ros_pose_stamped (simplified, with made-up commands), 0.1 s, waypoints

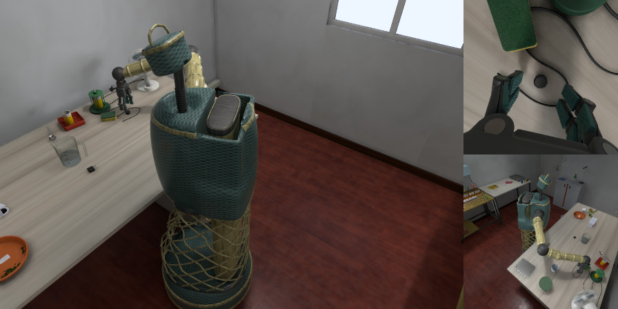R 692 -639 71, 0 0 -100, -4 -100 0, 73. Base. Camera -405 1166 1350, 16 -74 -65, -98 -20 0
pose: {position: {x: 0.6918, y: -0.6389, z: 0.0707}, orientation: {x: -1.000, y: 0.019, z: -0.001, w: 0.001}}
gripper: {position: 0.0734}
base: {forward: 0.0000, left: 0.0000, turn_left: 0.000}

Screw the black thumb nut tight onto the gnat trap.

pose: {position: {x: 0.6911, y: -0.6386, z: 0.0687}, orientation: {x: -1.000, y: 0.023, z: -0.003, w: 0.000}}
base: {forward: 0.0006, left: 0.0000, turn_left: 0.000}
